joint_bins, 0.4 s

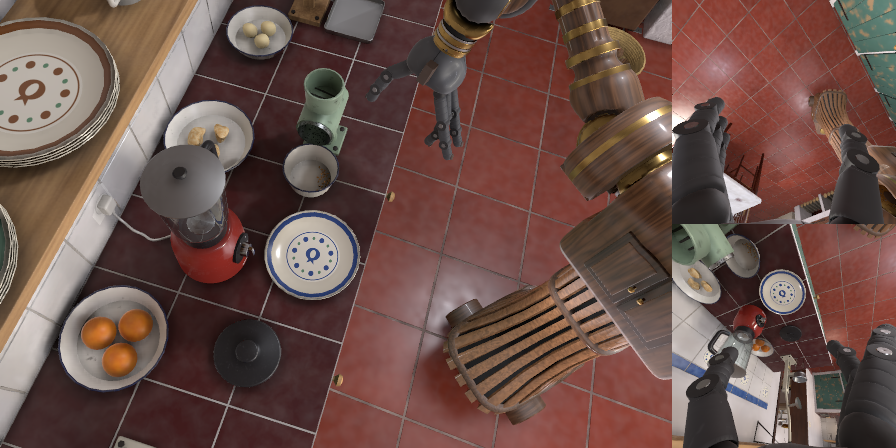R joints 31 113 118 -63 87 91, 405 -435 472, 37 3 -93, -41 90 -13, 106, tips 0 -65 147, 23 99 133, 0 59 149, -23 99 133. L joints -2 133 71 -48 101 -104, 425 602 530, 0 0 -100, 0 -100 0, 126, tips 0 76 145, 23 -74 147, 0 -74 147, -23 -74 147. Torso joints 800. Camera 793 -51 1195, -24 -33 -91, -88 47 6

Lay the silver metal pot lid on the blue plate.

127 84 122 83 111 86 214 128 131 128 128 128 128 128 127 128 128 128 128 131 127 130 126 129 129 255 128 128 128 128 128 128 128 128 128 128 128 128 128
